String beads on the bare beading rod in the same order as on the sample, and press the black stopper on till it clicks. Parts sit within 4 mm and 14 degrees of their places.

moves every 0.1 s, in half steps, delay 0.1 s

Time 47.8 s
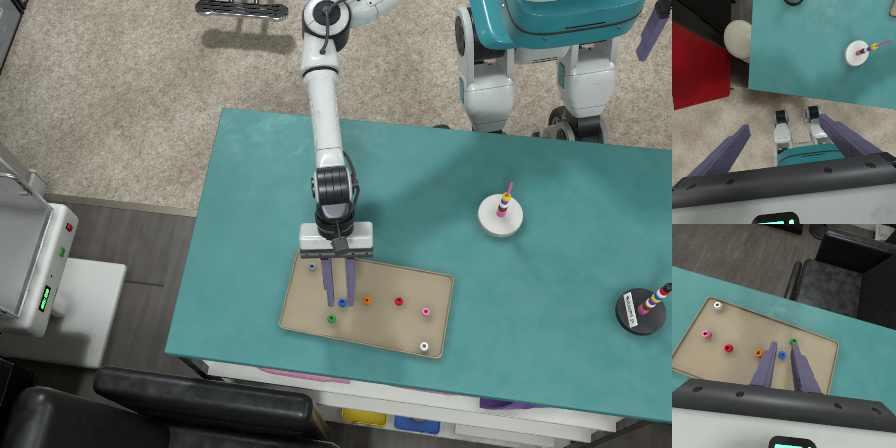C566 R481840355499587450400500502026e480770463 L634776445500600500401500488128e704722470

R501516498
R501530498
R502534501
R502526501
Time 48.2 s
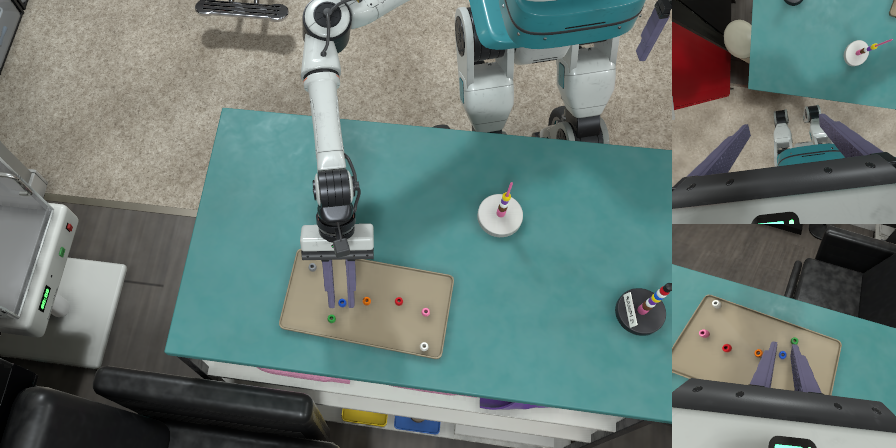C566 R481843354499587450400500502026e481771462 L634776445500600500401500488128e704722470

R502516501
R500510500
hold
hold
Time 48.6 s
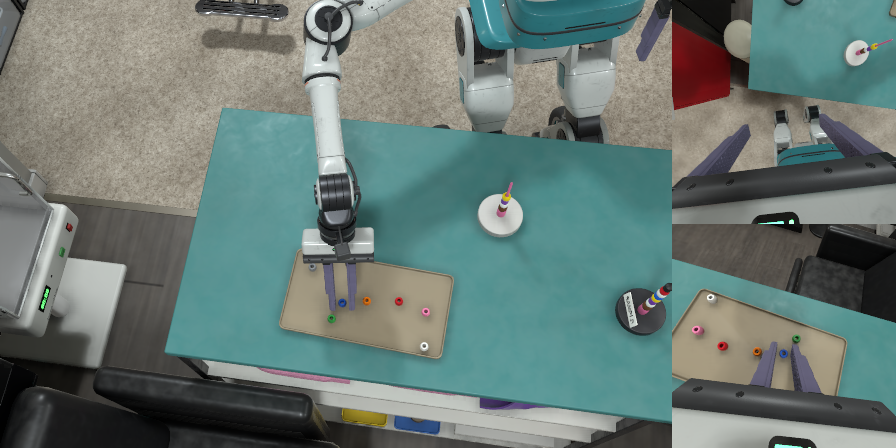C566 R482847355499586450400500502026e481772462 L634776445500600500401500488128e704722470

R500500500500500500474
hold
hold
hold
hold
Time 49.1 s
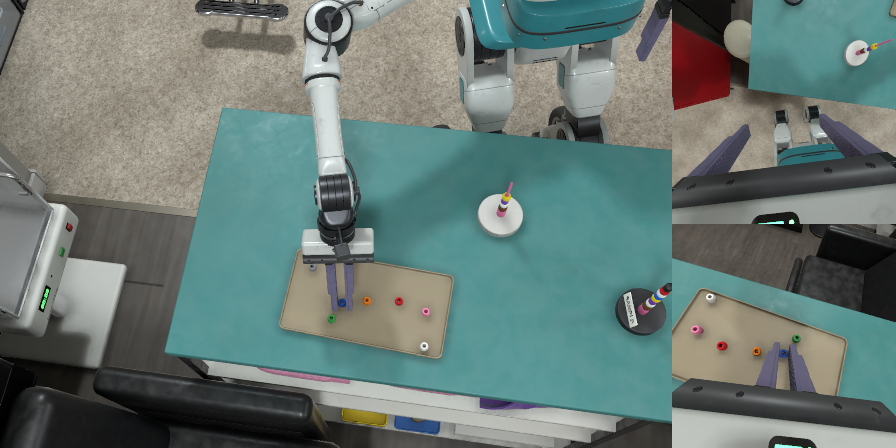C566 R481847355499586450400500502016e481772462 L634776445500600500401500488128e704722470

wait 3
R504482502
R509462505
R521444512500496500500
R534436521502492501500
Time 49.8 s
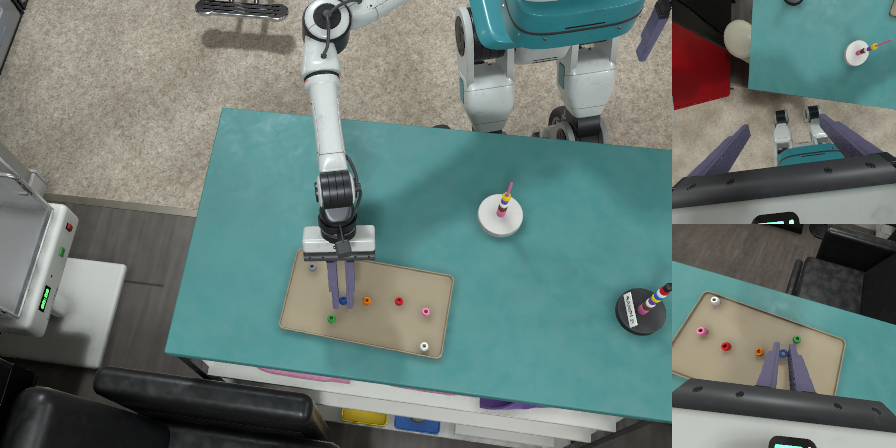C566 R482843355499586450400500502016e480771463 L634776445500600500401500488128e704722470

R552434531502490501500
R566436538501490498500
R573442542501488498500
R577450547503488499500
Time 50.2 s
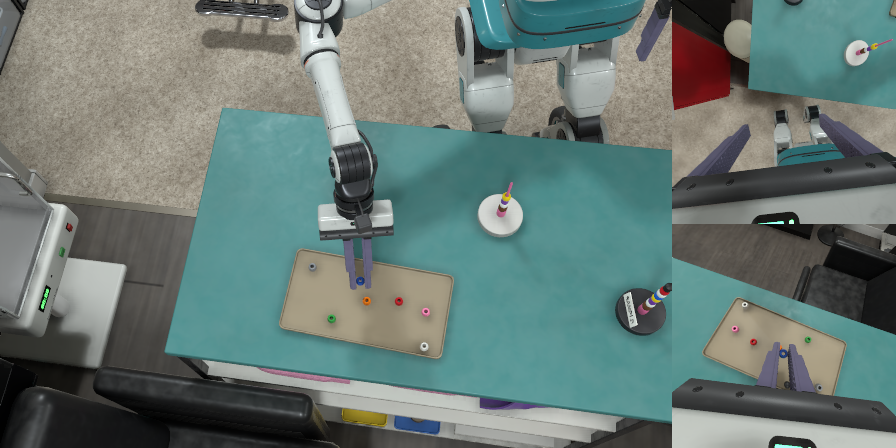C566 R493829361502586450400500495016e477768469 L634776445500600500401500488128e704722470

R581456547503488499500
R583460548501488498500
R585464549501488498500e497490510
R586468552501488498500e499488506
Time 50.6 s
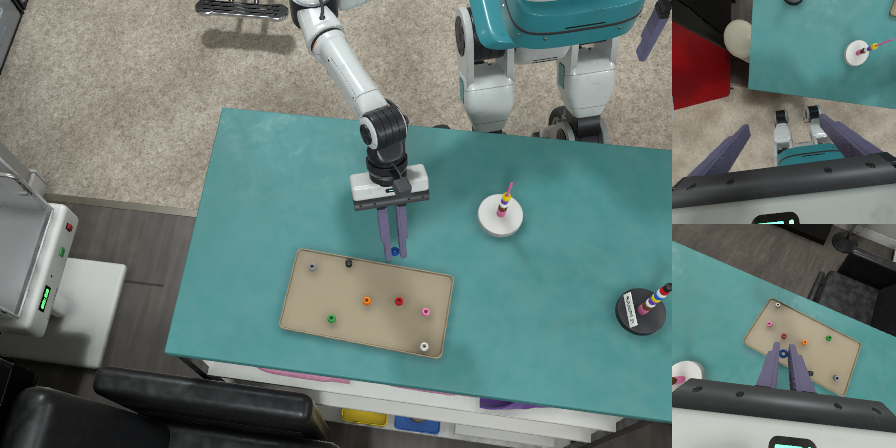C566 R510819372507586450401500486016e475767473 L634776445500600500401500488128e704722470

R586472552503488499500e499490502
R586474552503488499500e503490495
R588476551501486498500
R588478551500486500500
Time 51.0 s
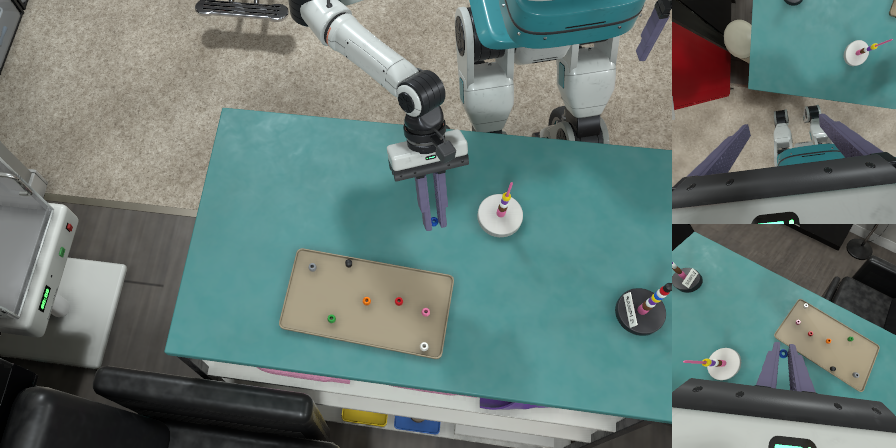C566 R529812383511587451402500478016e475764474 L634776445500600500401500488128e704722470

R588480551500488500500
R588484551503488499500
R583488548503488499500
R573490545501490498500e516480475
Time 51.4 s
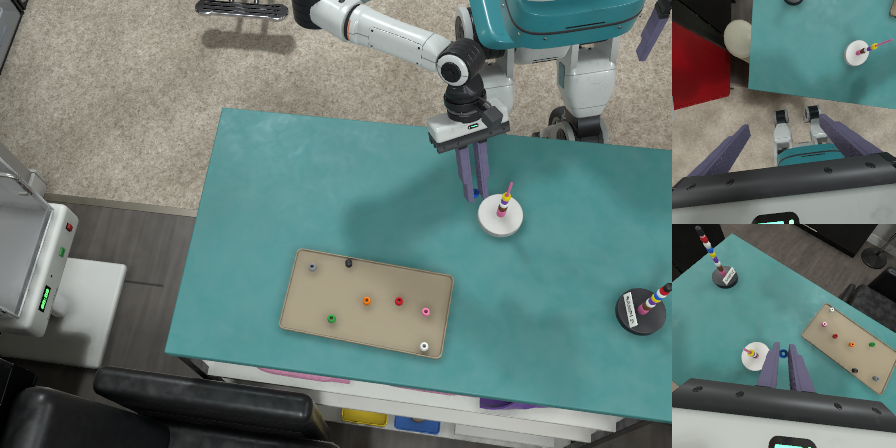C566 R548808394515586452405500469016e477762469 L634776445500600500401500488128e704722470

R559494535500492500500
R541498525
R521500512501498498500
R507500504
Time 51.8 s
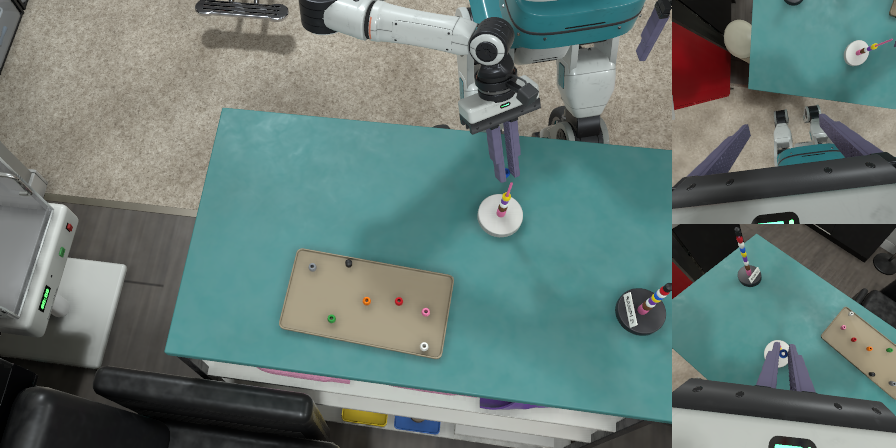C566 R561806402517587453407499464016e481758464 L634776445500600500401500488128e704722470

hold
hold
R504502489
R506502481
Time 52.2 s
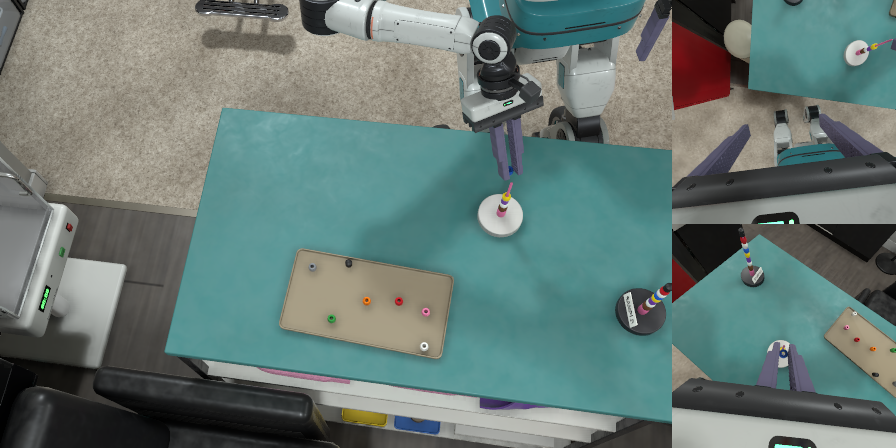C566 R562806403519587454407500463016e481758464 L634776445500600500401500488128e704722470

R506506481
R506508485
R504508493
R499510497
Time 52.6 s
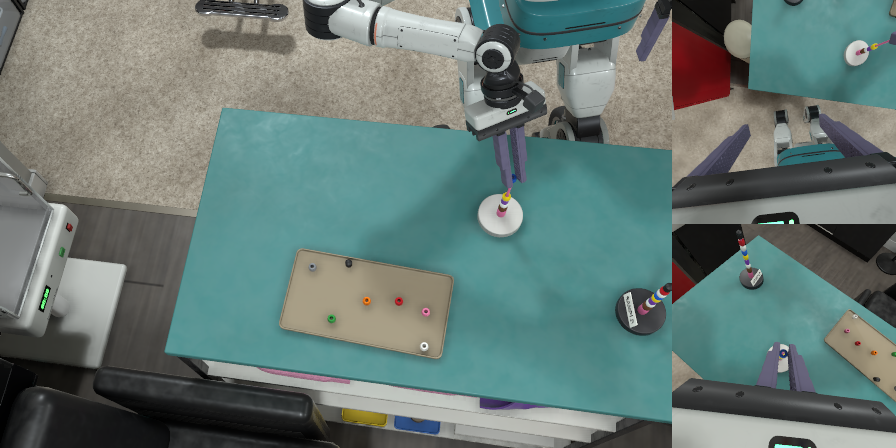C566 R563807399519587454407500463016e483758461 L634776445500600500401500488128e704722470

R498512499
R500514500
R500524500
R500536500
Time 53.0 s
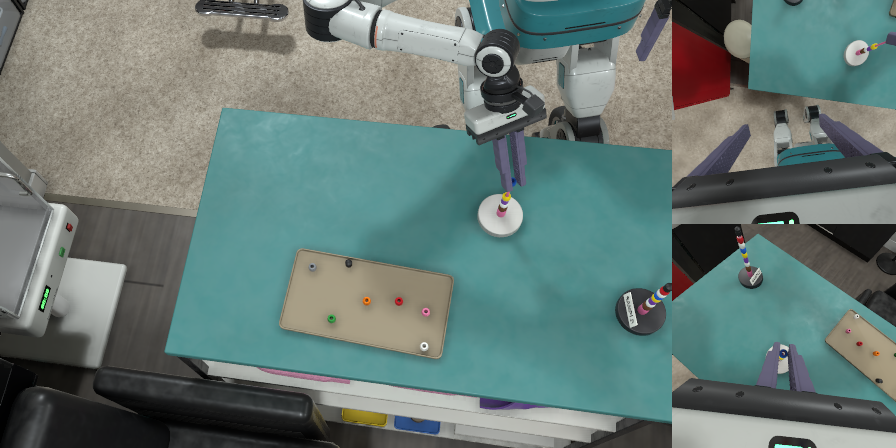C566 R563810398518587454407500463016e483758461 L634776445500600500401500488128e704722470

R500546500
R502550501
R500538500
R500522500500500500510
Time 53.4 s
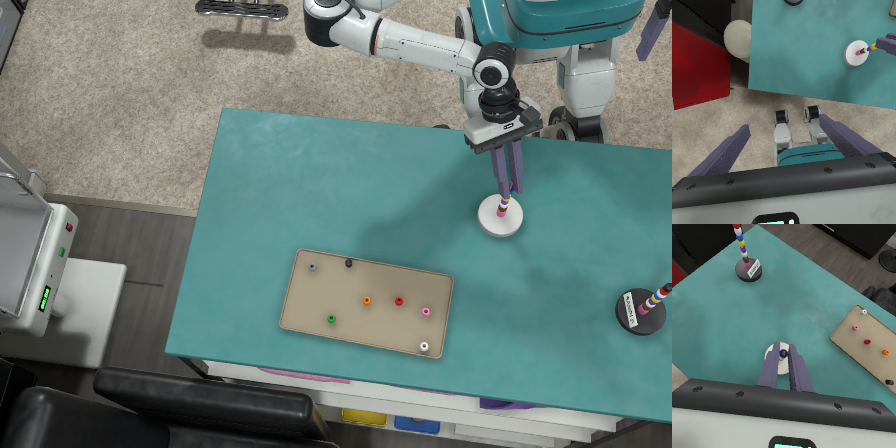C566 R563819398518587454407500463016e482762460 L634776445500600500401500488128e704722470

R499510502
hold
hold
hold
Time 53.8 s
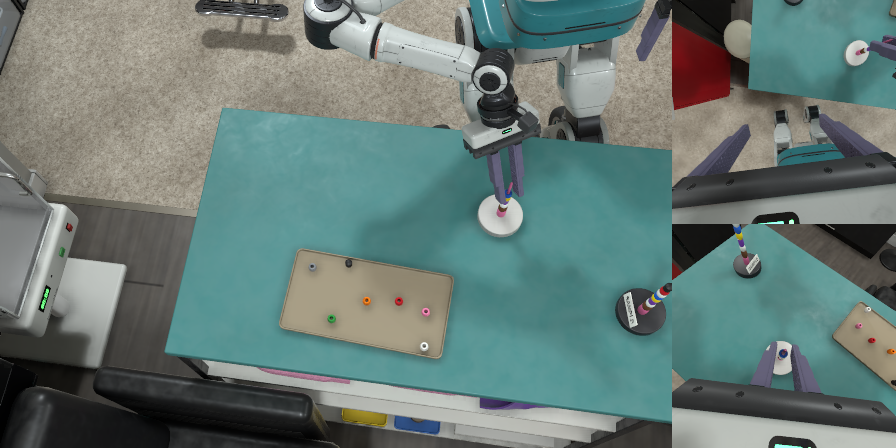C566 R563822398518587454407500463026e482763461 L634776445500600500401500488128e704722470

hold
R494500519e492494514
R482500540
R464498553500504500500
R449500547500508500500
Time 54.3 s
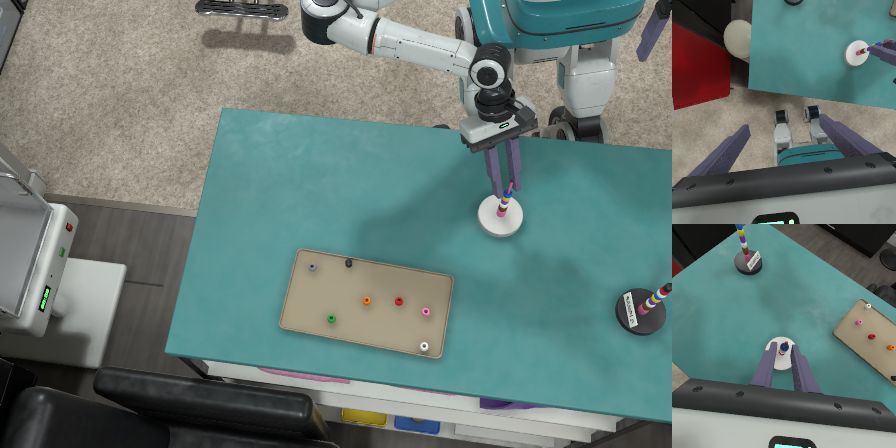C566 R561822403518587454407500463026e480763464 L634776445500600500401500488128e704722470

R439502503500510500500
R435502453500512500500
R442504422502514501500
R450506413502514501500
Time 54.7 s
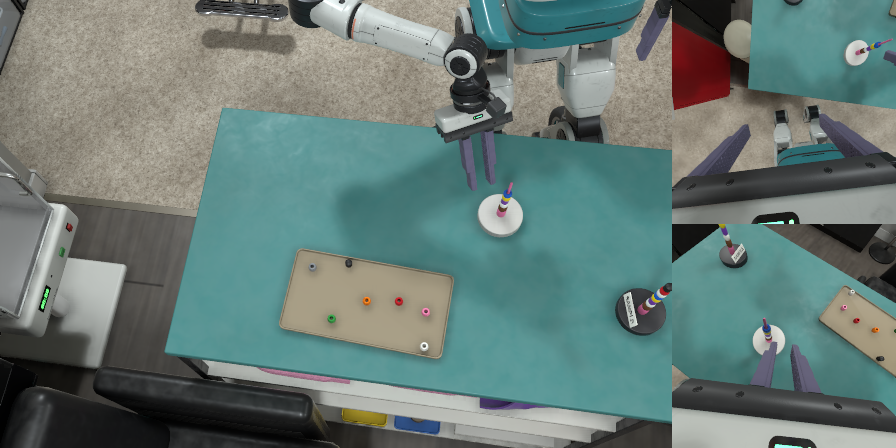C566 R549822404515586452405500470026e474766475 L634776445500600500401500488128e704722470

R456506410500514500500
R459506409497514501500e518492464
R463506406497514501500e524486456
R465508406499514502500
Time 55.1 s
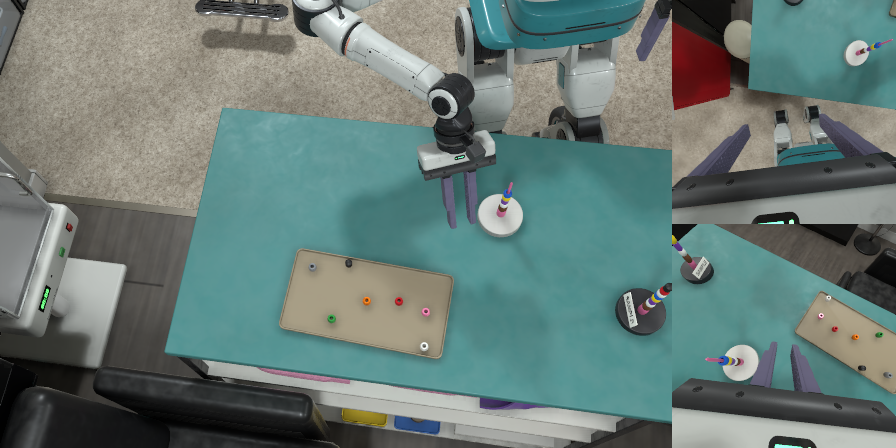C566 R539824384510587451402500480026e477765469 L634776445500600500401500488128e704722470

R465510406499514502500
R467514406498514499500
R468516405498514499500
R470518406497514501500
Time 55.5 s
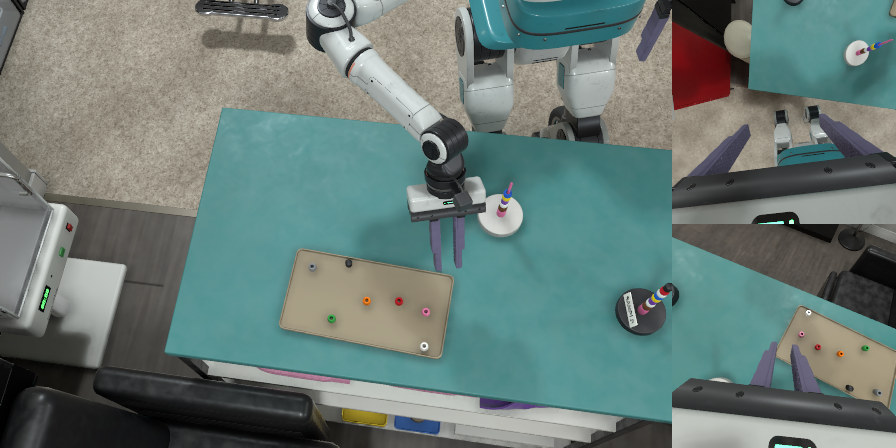C566 R531826364505587451400500490026e484764458 L634776445500600500401500488128e704723470

R472522407497514501500
R471526408497514501500
R473532417497514501500
R477536430499512502500
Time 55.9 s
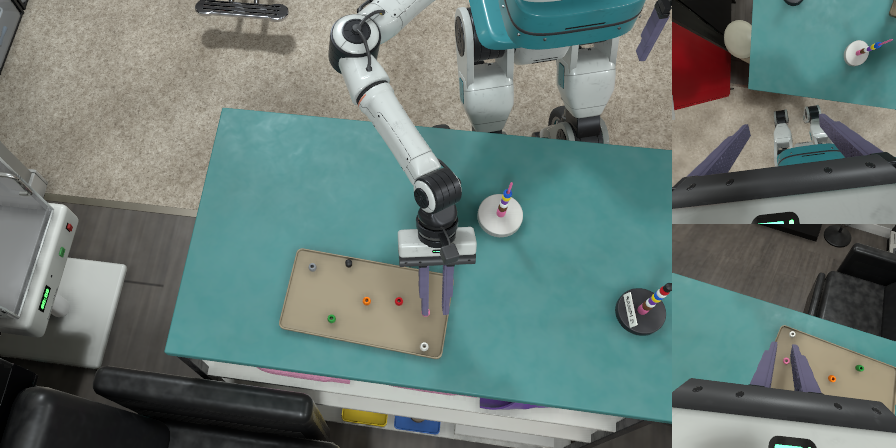C566 R524831344500587451400500501026e494766446 L634776445500600500401500488128e704723470

R484536450497508501500
R489532466497506501500
R495518484
hold
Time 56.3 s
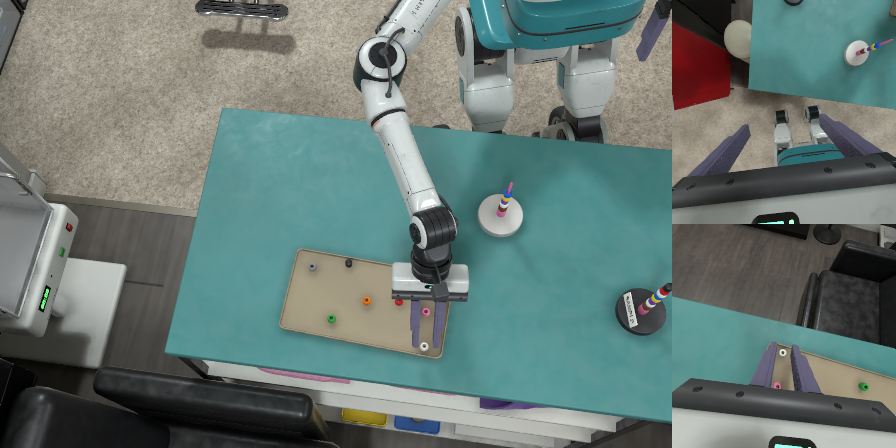C566 R520839333496587451400500508026e504771438 L634776445500600500401500488128e704723470

R501500498
hold
hold
R502516501
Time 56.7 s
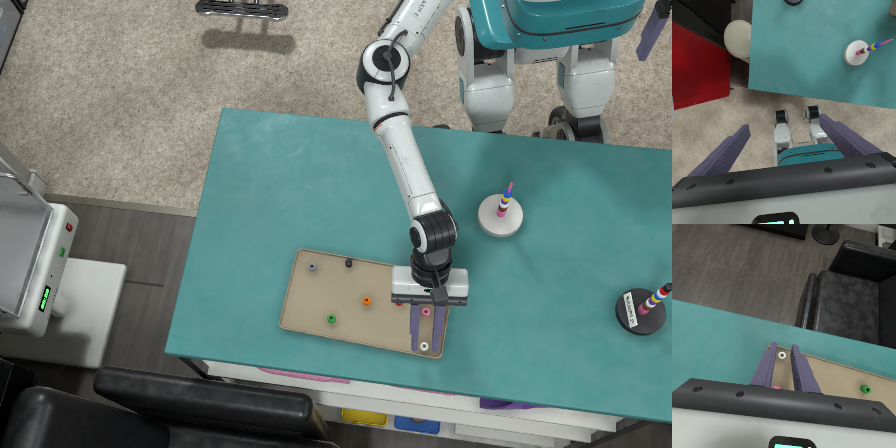C566 R520839332496587450400500508026e505771438 L634776445500600500401500488128e704723470

R502532501
R502536501
R500528500
R500518500
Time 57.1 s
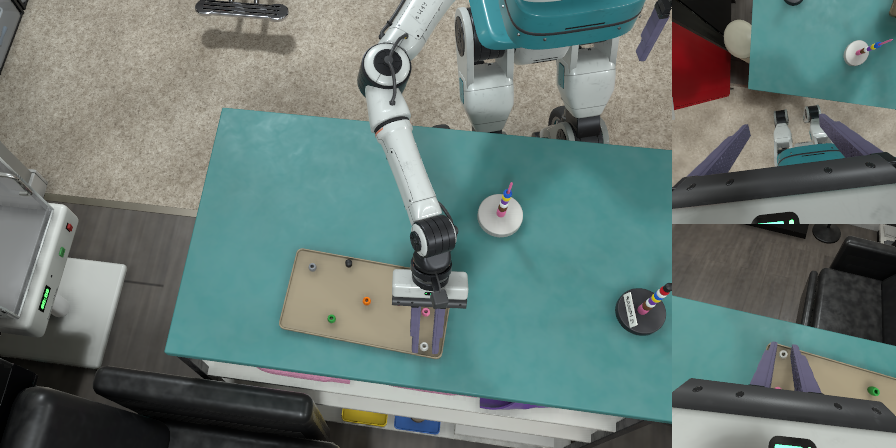C566 R520845332496587450400500508026e505773437 L634776445500600500401500488128e704723470

R500510500
R500504500
hold
R497500501500500500474
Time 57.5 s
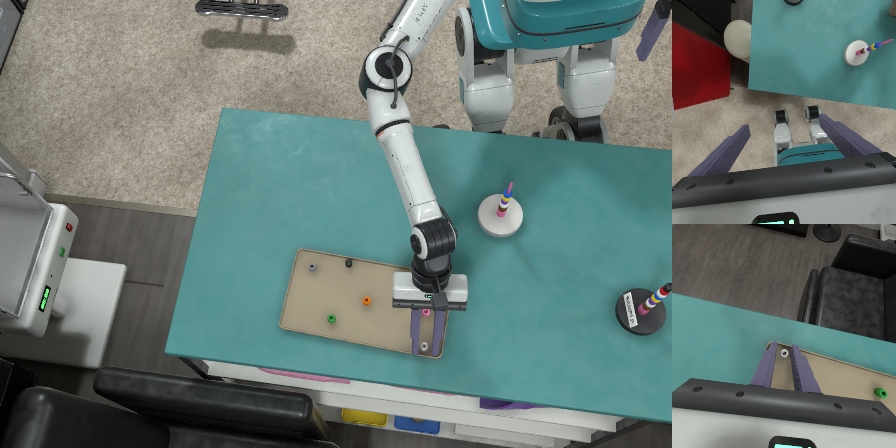C566 R520848332496587450400500508026e506775437 L634776445500600500401500488128e704723470

hold
R500500500
hold
hold
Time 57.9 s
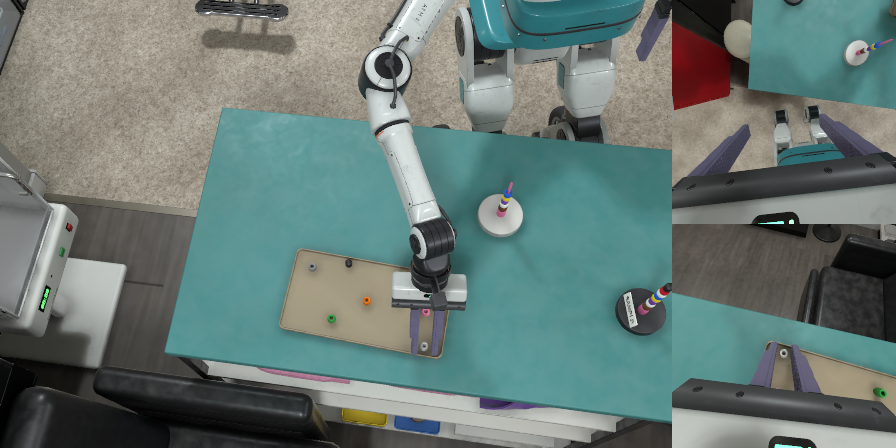C566 R520848332496587450400500508026e506775437 L634776445500600500401500488128e704723470

hold
hold
hold
R502482501e498486499
R503462506e490474506
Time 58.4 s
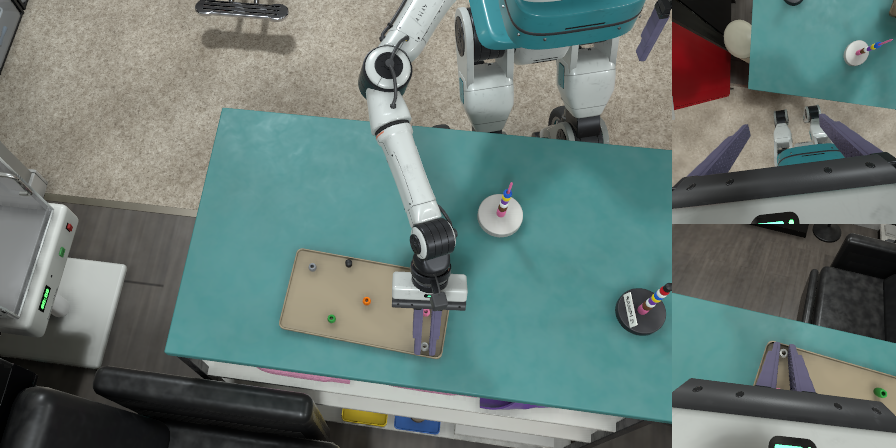C566 R520847332496587450400500508016e506775437 L634776445500600500401500488128e704723470

R512442520500496500500
R520432534500490500500
R528428549500486500500
R537430561503486499500
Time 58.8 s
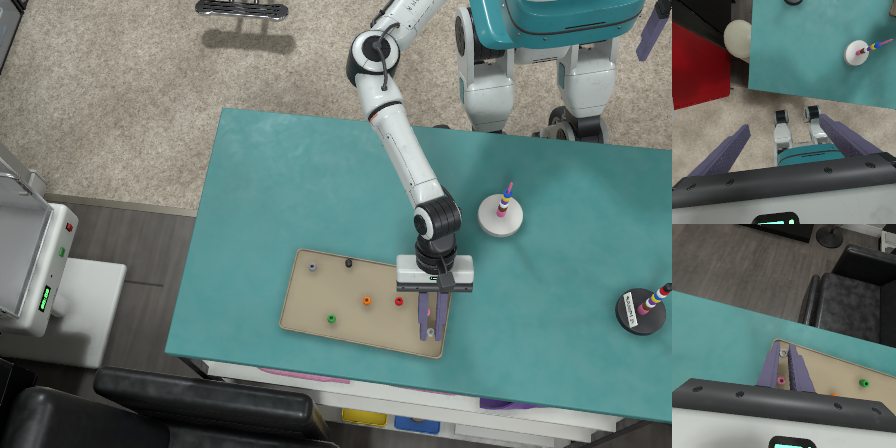C566 R523834337498586449400500503016e501768441 L634776445500600500401500488128e704722470

R545438573503486499500
R546444578503484499500
R547452581503484499500
R550456583503484499500
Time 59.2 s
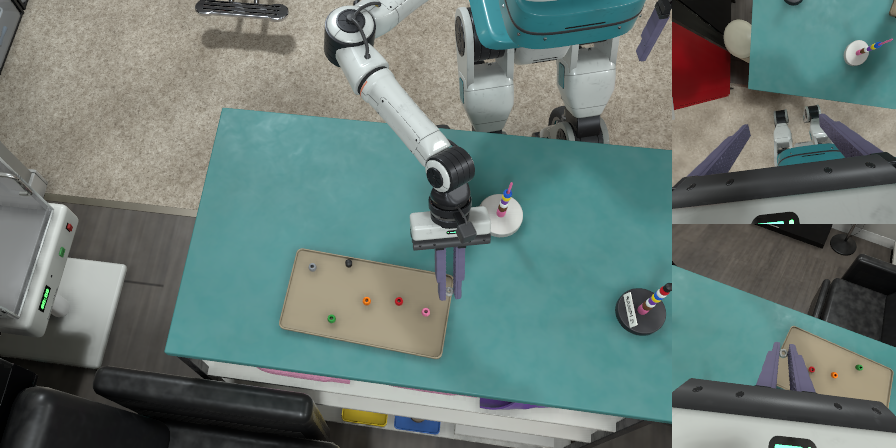C566 R532821353504586449400500492016e491762450 L634776445500600500401500488128e704722470

R551462585502484501500
R552466588503484499500e478486531
R552470588503484499500e482484529
R552474588501482498500
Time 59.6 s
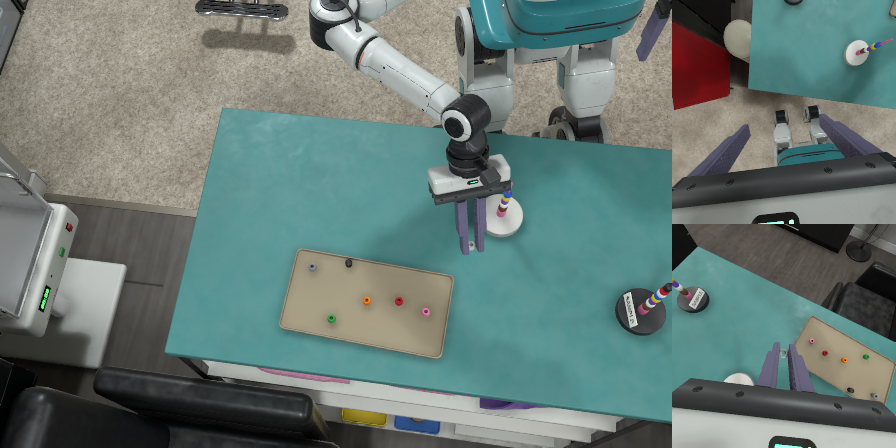C566 R543813372509586450402499481016e485760457 L634776445500600500401500488128e704722470

R554478589503484499500
R554480589503484499500
R551486585502484501500
R545490575502486501500
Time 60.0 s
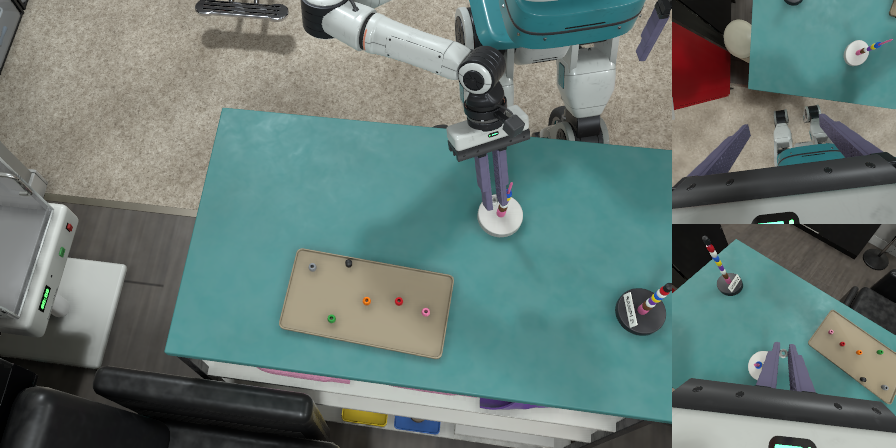C566 R555808391515586452405500469016e481759463 L634776445500600500401500488128e704722470

R535494560503490499500
R526498544503494499500
R515500522
R505500507500498500500
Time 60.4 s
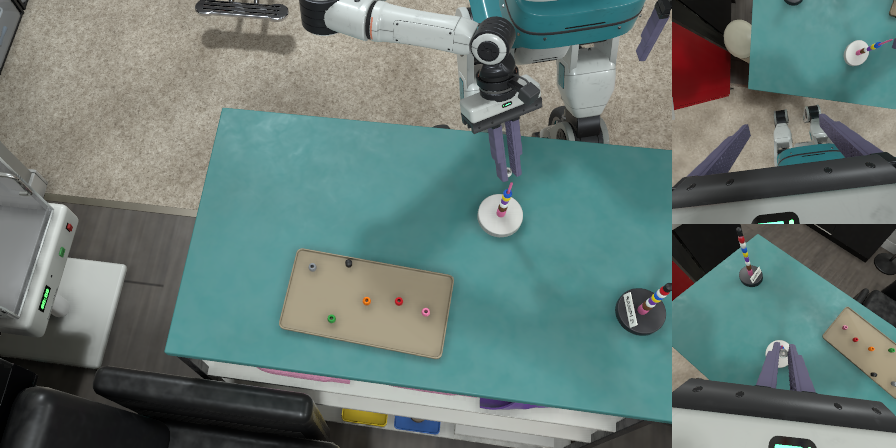C566 R561807403518587453407500463016e481758464 L634776445500600500401500488128e704722470

hold
hold
R504502489
R508502477
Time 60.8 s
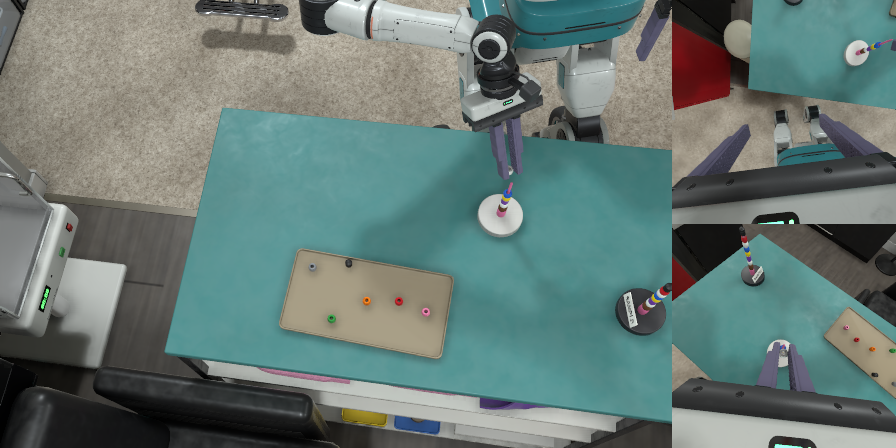C566 R562806403518587453407500463016e481758464 L634776445500600500401500488128e704722470

R508504477
R506506485
R504508493
R501510498
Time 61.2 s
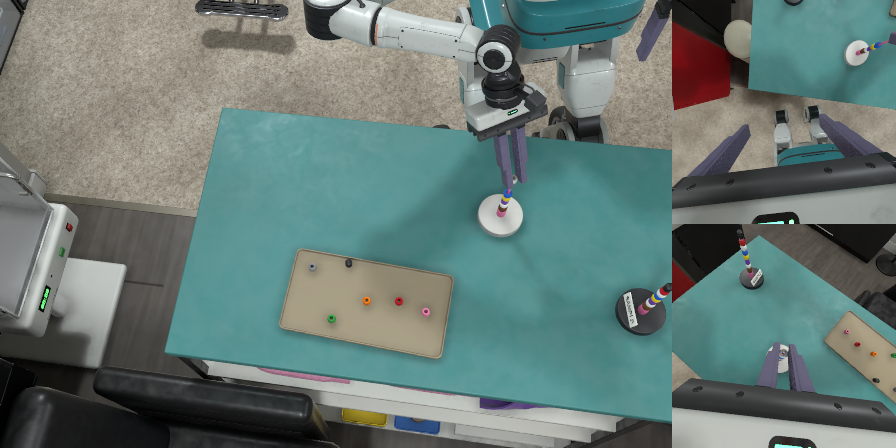C566 R563808399518587453407500463016e483758461 L634776445500600500401500488128e704722470

R500512500
R498514499e498498504
R500520500
R500526500
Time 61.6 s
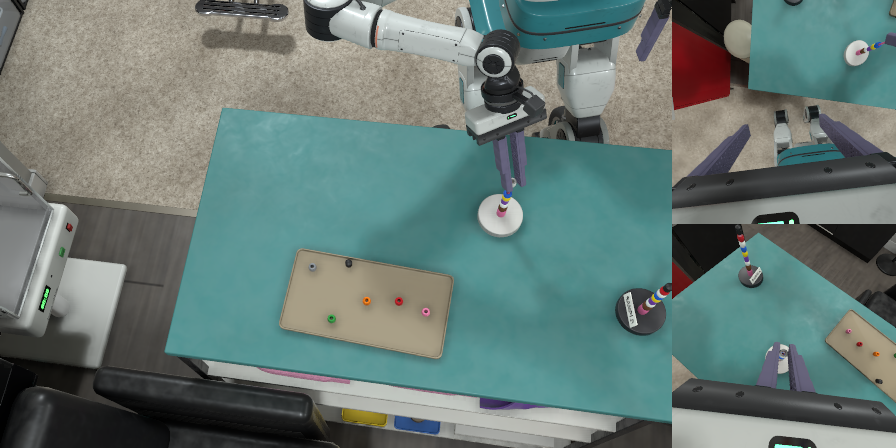C566 R563810398518587453407499463016e483758461 L634776445500600500401500488128e704722470

R500534500
R500534500
R500526500
R500516500500500500510
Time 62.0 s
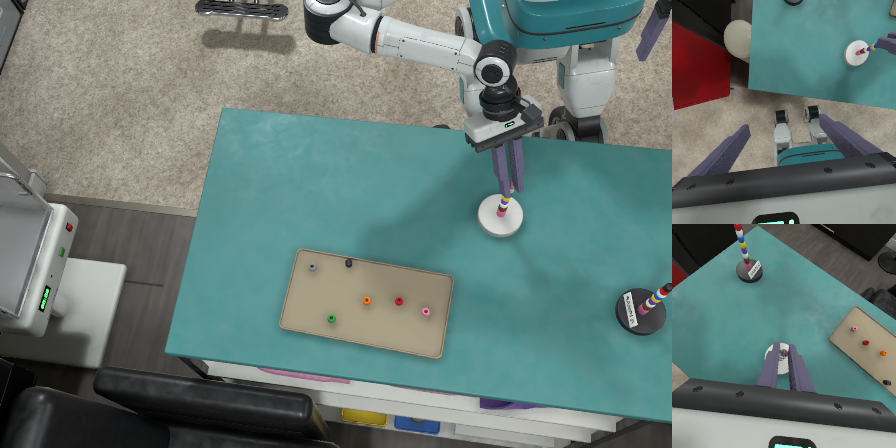C566 R563817398518587454407499463016e482760461 L634776445500600500401500488128e704722470

hold
hold
R500500500
hold
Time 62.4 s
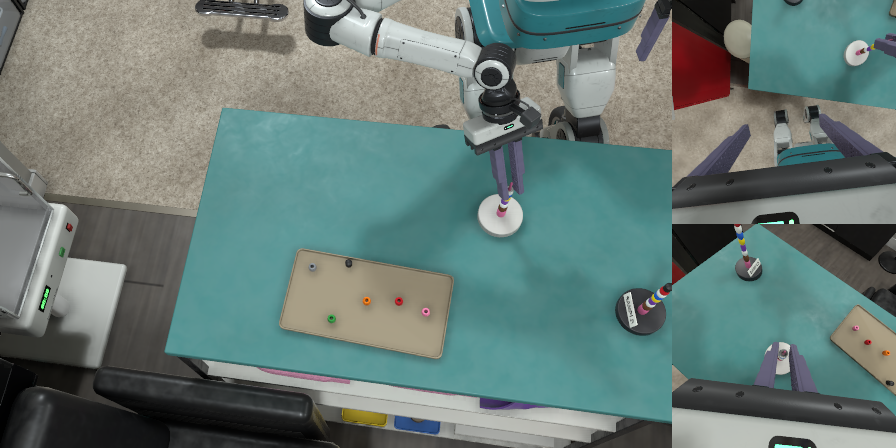C566 R563819398518587453407499463026e482761461 L634776445500600500401500488128e704722470

hold
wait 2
R493500521
R481500542501500498500
R465498556501502498500
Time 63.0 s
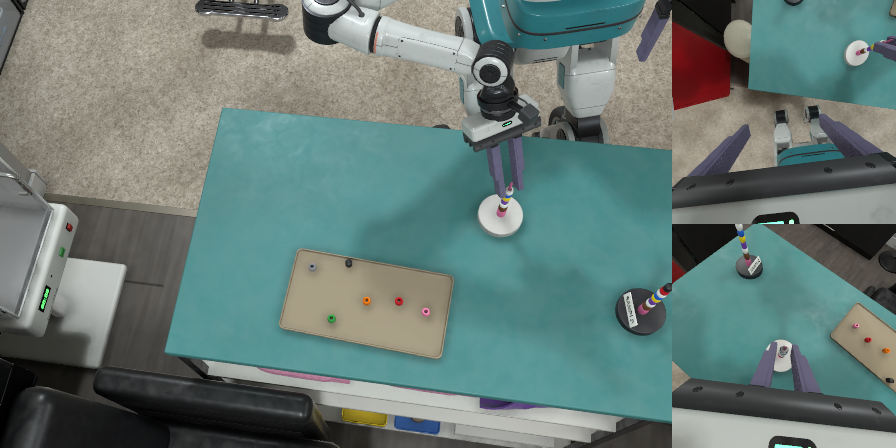C566 R562819401518587454407500463026e482761462 L634776445500600500401500488128e704722470

R449500556500506500500
R432504524500508500500
R419506481500510500500
R419510448502510501500
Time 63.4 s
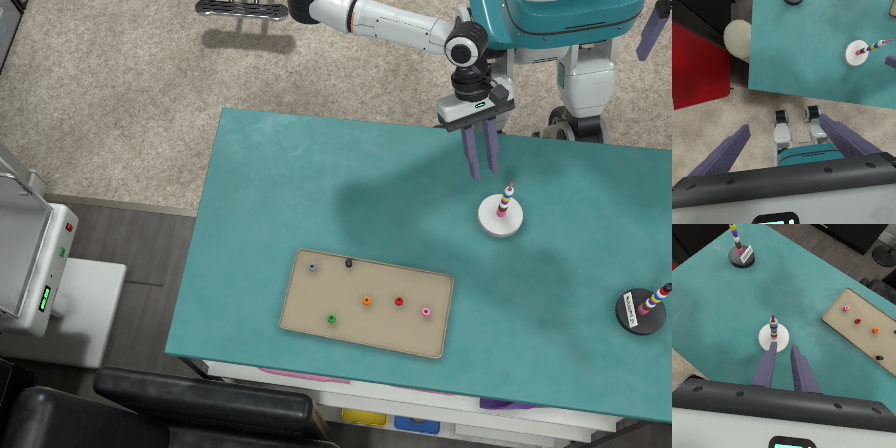C566 R550819409517586452406500467026e474766476 L634776445500600500401500488128e704722470

R428510431502510501500
R435512423500512500500
R439512421500512500500
R442514418499510502500e510490474
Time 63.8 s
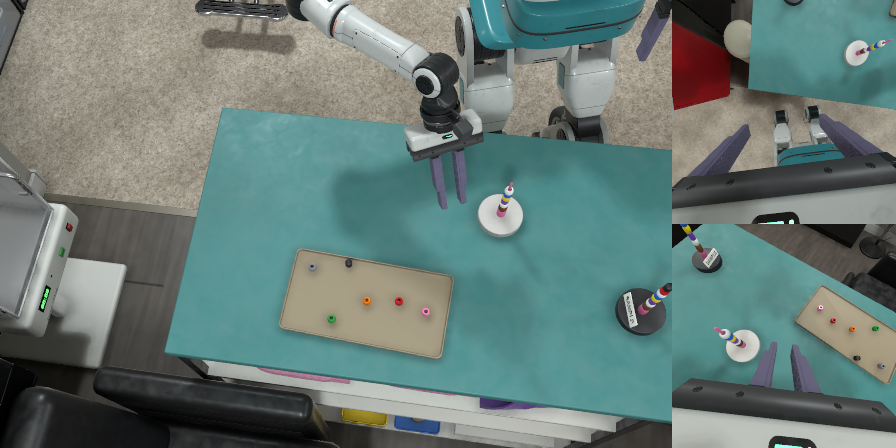C566 R534821394513587452403501475026e472768480 L634776445500600500401500488128e704722470

R446516415499510502500
R449520415497512501500
R450526417497512501500
R450530417499510502500
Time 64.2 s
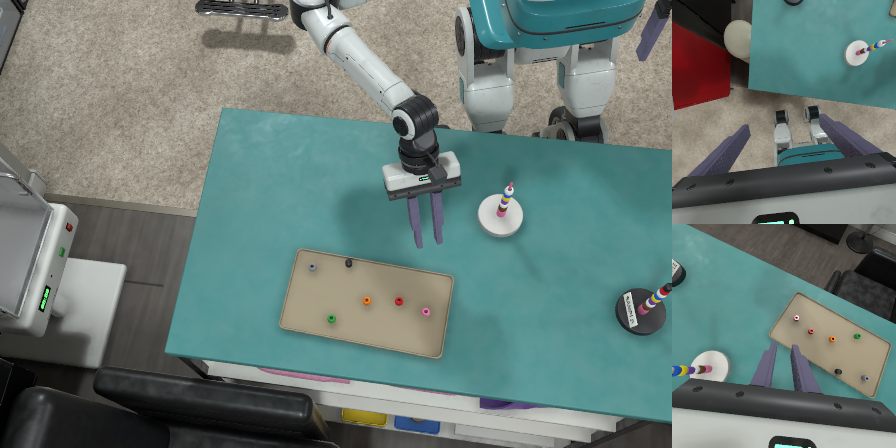C566 R522826376509587451402501483026e475766473 L634776445500600500401500488128e704722470

R453534419500510500500
R458540427497510501500
R465544440497510501500e525502459
R476542457
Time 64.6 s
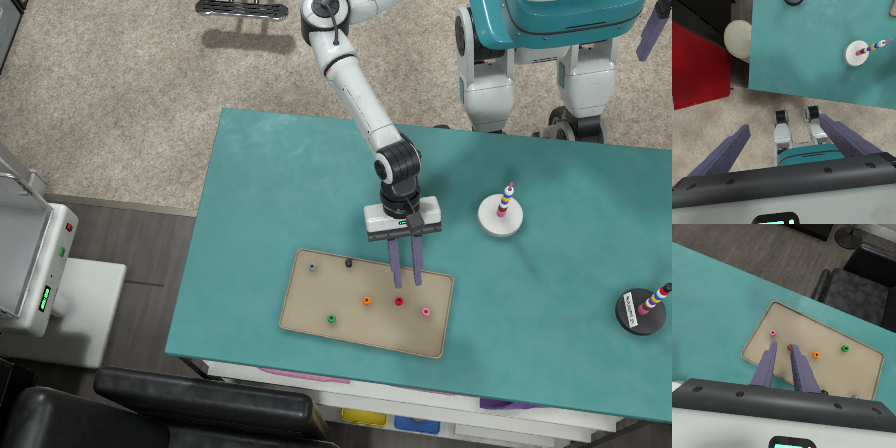C566 R512834359506587451401501490026e480767463 L634776445500600500401500488128e704722470

R485534473499504502500
R494522490
hold
hold
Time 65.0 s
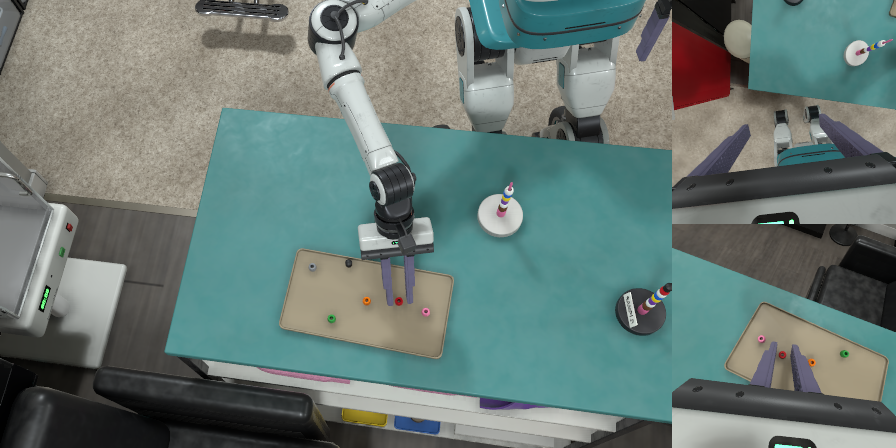C566 R509840354504587451400500492026e484768458 L634776445500600500401500488128e704722470

hold
hold
R498516499498500499500
R498530499
R500534500
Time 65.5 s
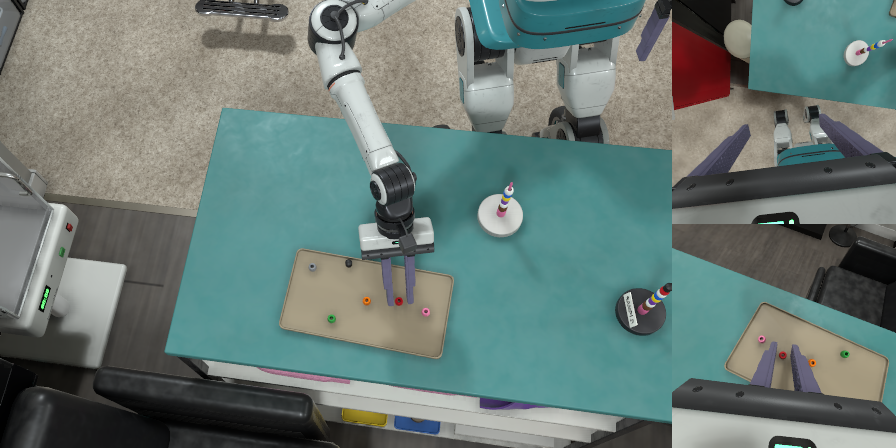C566 R509841354504587450400500492026e483768458 L634776445500600500401500488128e704722470

R501526498
R500518500
R500510500
hold
